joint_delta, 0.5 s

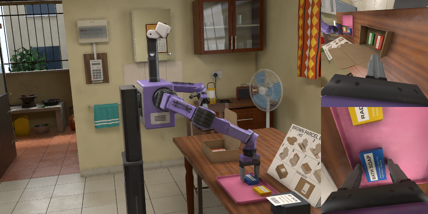R joints 70 70 81 96 -79 -75 -43, 459 -391 784, -1 0 -100, -100 -5 1, 69. L joints 75 83 100 108 -27 -83 38, 447 269 1006, -1 -70 -71, 1 71 -70, 0. Torso joints 782. Base. Camera -240 -1903 1476, 16 97 -18, 98 -17 -6

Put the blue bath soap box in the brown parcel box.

R493492492490487522495494 L501500500500501499501500 B500500500
